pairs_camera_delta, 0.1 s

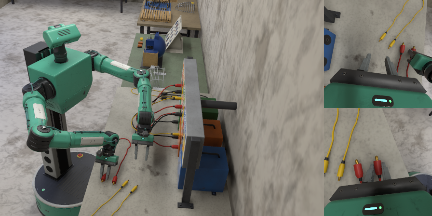R -306 365 1656, -17 98 9, -97 -18 14, 21. L -110 260 1641, -10 99 10, -99 -10 1, 43. Base. Camera 1287, 7 -81 -58

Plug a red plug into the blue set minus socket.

R: position x=+1 y=-12 z=-9 rotation rx=+0.5 ry=+0.1 rz=-0.3 grip=-21 | L: position x=-5 y=+2 z=-2 | base forward=+0 left=+0 turn_left=+0.0
